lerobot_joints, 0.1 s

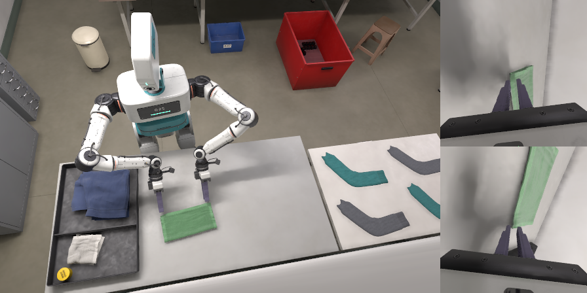R joints 99 22 -125 115 35 -76 21, 540 -114 44, 74 -10 -67, 68 8 73, 18. L joints 100 33 -127 118 -153 61 25, 551 128 44, 73 -7 -68, 68 5 73, 18. Torso joints 319. Base. Camera 918 -2 1429, -41 19 -89, 29 95 7
{"right_j1.pos": 99.0, "right_j2.pos": 21.9, "right_j3.pos": -125.0, "right_j4.pos": 115.3, "right_j5.pos": 35.0, "right_j6.pos": -76.0, "right_j7.pos": 21.0, "right_grip.pos": 14, "left_j1.pos": 100.2, "left_j2.pos": 33.2, "left_j3.pos": -127.3, "left_j4.pos": 118.0, "left_j5.pos": -153.2, "left_j6.pos": 61.1, "left_j7.pos": 25.2, "left_grip.pos": 14, "t1.pos": 319.3, "forward.pos": 0.0, "left.pos": 0.0, "turn_left.pos": 0.0}

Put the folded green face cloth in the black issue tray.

{"right_j1.pos": 99.2, "right_j2.pos": 21.7, "right_j3.pos": -125.3, "right_j4.pos": 115.7, "right_j5.pos": 35.1, "right_j6.pos": -76.1, "right_j7.pos": 21.5, "right_grip.pos": 14, "left_j1.pos": 100.1, "left_j2.pos": 33.2, "left_j3.pos": -127.2, "left_j4.pos": 118.3, "left_j5.pos": -153.3, "left_j6.pos": 61.5, "left_j7.pos": 25.3, "left_grip.pos": 14, "t1.pos": 319.8, "forward.pos": 0.0, "left.pos": 0.0, "turn_left.pos": 0.0}
